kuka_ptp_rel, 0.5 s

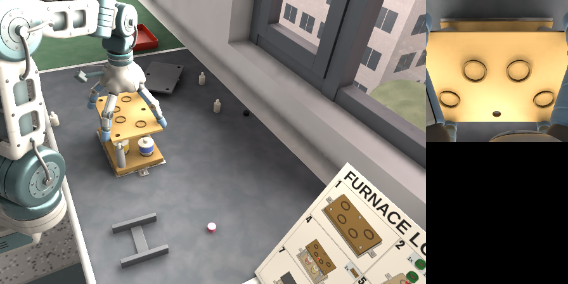R joints 47 -84 3 111 -2 67 -5, 428 79 115, -2 0 -100, 71 70 -1, 160, tips 0 -104 151, 105 0 150, 0 104 150, -104 0 151. Torso joints 586. Base. Camera 245 -673 667, 40 65 -64, 88 -48 6

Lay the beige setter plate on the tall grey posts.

PTP_REL {A1 0.16, A2 -0.58, A3 0.56, A4 1.60, A5 0.74, A6 -2.51, A7 -0.58}
SET_thumb({thumb_x 0.0, thumb_y 1.3, thumb_z 0.2})
SET_index({index_x 0.0, index_y -1.0, index_z -0.1})
